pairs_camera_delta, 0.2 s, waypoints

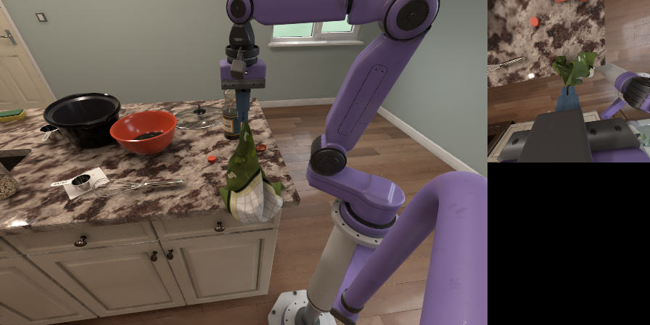R -3 -117 536, 0 78 63, 99 -7 8, 2. Camera 524, 0 -78 -62

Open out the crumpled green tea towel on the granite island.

position x=+6 y=+25 z=-39 rotation rx=-0.5 ry=-0.8 rz=-0.6 grip=+3
